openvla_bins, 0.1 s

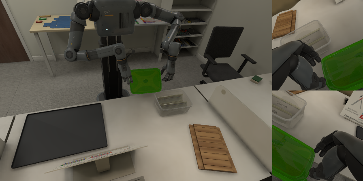R -49 -85 1052, 10 45 89, 21 86 -46, 41, tips 16 18 124, 26 76 124, 6 75 125, -13 40 67. L 202 -108 1099, -36 51 78, -20 -86 47, 41, tips 16 -18 124, 26 -76 125, 6 -76 124, -15 -76 121. Base. Camera 814, 7 -73 -68

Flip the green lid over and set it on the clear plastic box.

142 127 130 133 128 130 102 128 128 128 128 128 128 128 128 128 128 128 128 143 127 130 132 128 129 108 128 128 128 128 128 128 128 128 128 128 128 128 128 128 128
